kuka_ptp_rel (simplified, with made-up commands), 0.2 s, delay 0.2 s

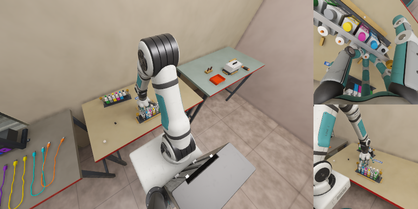R joints 4 25 126 0 28 -75, 473 -26 105, 0 0 -100, 32 95 0, 12, tips 0 -13 147, 90 -29 145, 8 12 147, -8 12 146, -89 -29 145. Torso joints 785. Base. Camera 3 148 861, 49 -31 -82, -53 -85 0

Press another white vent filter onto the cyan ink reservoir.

PTP_REL {A1 0.01, A2 1.13, A3 -0.19, A4 -0.01, A5 -0.93, A6 0.00}
GRIP(0.1)
